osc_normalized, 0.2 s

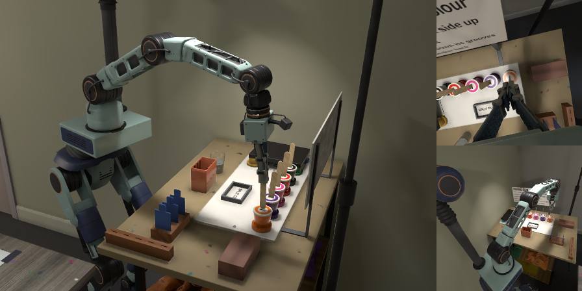R 726 17 186, 13 5 -99, 34 -94 -1, 1. Base. Camera 1317 -922 775, -57 71 -41, 77 64 2

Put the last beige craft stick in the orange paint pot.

[0.003, -0.001, -0.030, 0.000, 0.000, 0.000, 1.00, 0.000, 0.000, 0.000]
